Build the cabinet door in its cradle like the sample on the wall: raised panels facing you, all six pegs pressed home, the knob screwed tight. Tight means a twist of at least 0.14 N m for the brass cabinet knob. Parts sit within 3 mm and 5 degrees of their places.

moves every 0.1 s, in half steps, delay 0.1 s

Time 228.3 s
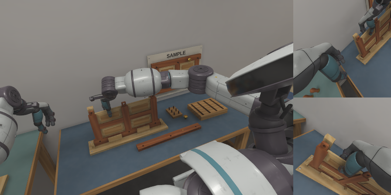C530 R432644461501600499458501591010t521542653i534573655m509572654e558587438 L373618406500600501509501400034t521469653i533415655m509415655e408588275

Rt500500499i500501500m500501500
Rt500498500i500503500m500503500
Rt500493500i500507500m500508500
Rt500489500i500510500m500510500
Rt500488500i500511500m500511500
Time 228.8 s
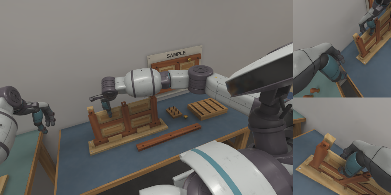C530 R432644461501600499457502591017t521539653i534578655m509577654e558587438 L373618406500600501509501400034t521469653i533415655m509415655e408588275

Rt500489500i499511500m500511500
Rt500489500i499511500m500511500
Rt500489500i500511500m500511500
Rt500490500i500509500m500509500
hold
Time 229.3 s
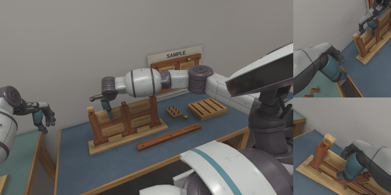C530 R432644461501600499457502591053t521521653i534596655m509595654e558587438 L373618406500600501509501400034t521469653i533415655m509415655e408588275

Rm500503500
hold
hold
R500496500
R500470500
R503442499
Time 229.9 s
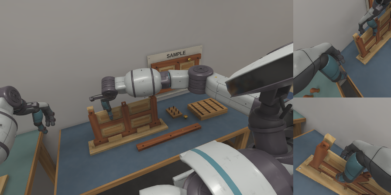C530 R432643461501600499457502590065t521515653i534601655m509601654e558587438 L373618406500600501509501400034t521469653i533415655m509415655e408588275

R516422495e515458505
R537422489e535452515
R572430482e569454532
R601444472499502502500e597460544
R622454467
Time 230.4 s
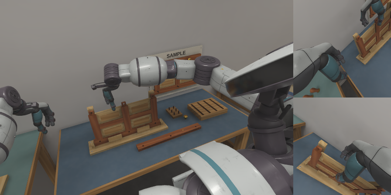C530 R441625458501600500458501591065t521515653i534601655m509601654e565577441 L372618405500600501509501400034t521469653i533415655m509415655e408588275

R629460466
R630478469499502497500e614484537
R630500473e612492531
R622540485499502497500e606518529
R611572497e599538525
